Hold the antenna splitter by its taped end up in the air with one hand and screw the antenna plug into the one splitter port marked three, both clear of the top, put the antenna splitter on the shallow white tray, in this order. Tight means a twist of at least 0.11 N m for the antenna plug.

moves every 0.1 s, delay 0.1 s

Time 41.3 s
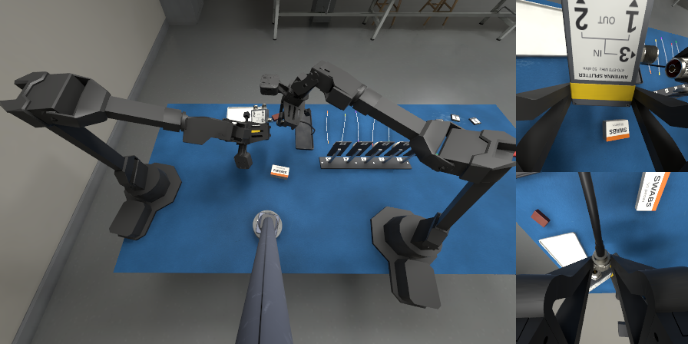C564 R518613352467593514477507403019 L503626351543572554590462479060

R491490509
R492490506502502501500
hold
hold
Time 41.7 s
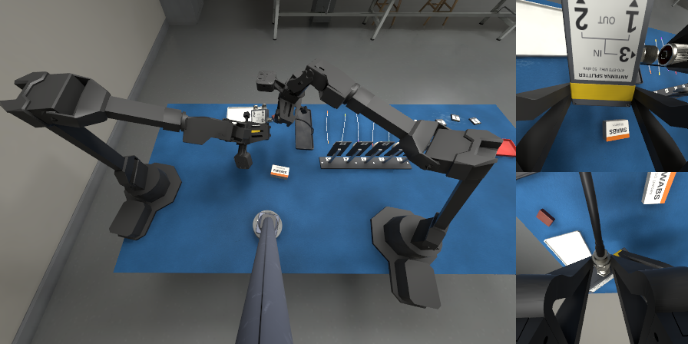C564 R516613354468593516474508404019 L503626351543572554590461479060

hold
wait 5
R499490498502500502500 L503488500501501497500
R500490496 L503491499501501498500
R500492493 L503495497
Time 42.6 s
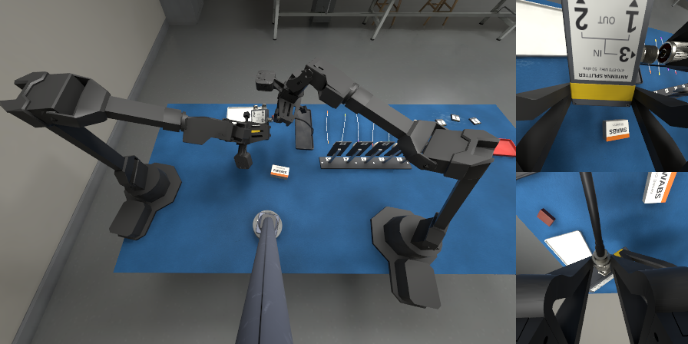C564 R516614354469594516474508404019 L503626351544572554590462479060

R501491490 L504498494501501499500
R501488488 L505500491
R502485488 L505503489
R502484490 L505502490
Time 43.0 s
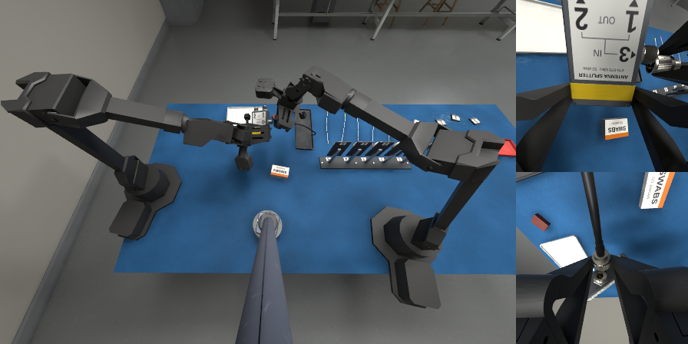C564 R516618351470594515474507404019 L504628348544572553590461479060

R502483492 L504502492
R502482495
hold
hold
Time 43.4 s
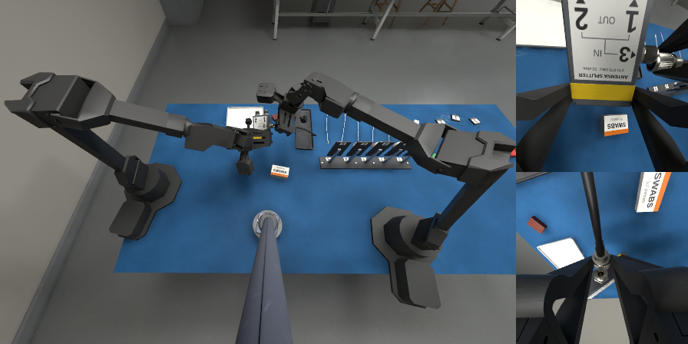C564 R517619349470594515474507404019 L504629346544572553590461479060

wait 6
R500474499504500505500
R500470500504500506500
R500469500
R500471501504500506500
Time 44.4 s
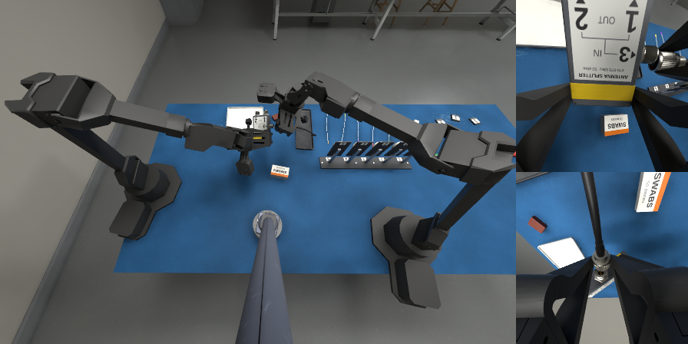C564 R517618349469594516474508404019 L504629346544572553590461479060

R500472501
R500471502504500506500
R500472502
hold
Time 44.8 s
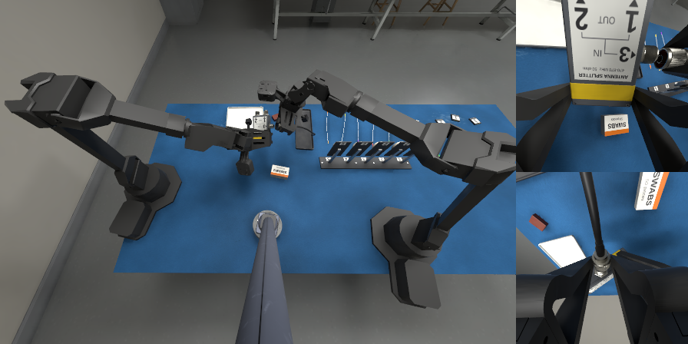C564 R517617349468593516474508404019 L504629346544572553590461479060

hold
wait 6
R500476502503500504500
R499478502
R499481502
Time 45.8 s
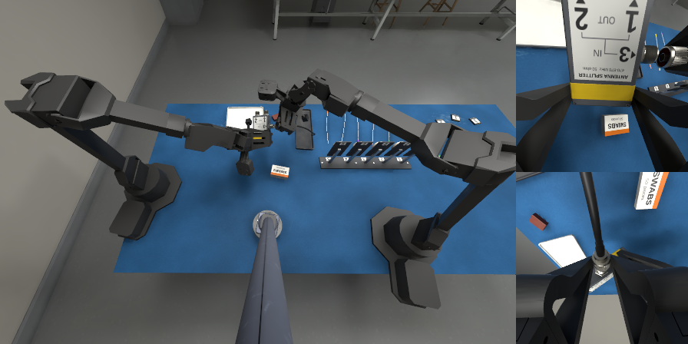C564 R517616349467593516474508404019 L504629346544572553590461479060

R499484501502500503500
R497485502
R495486503502501502500
R494487503
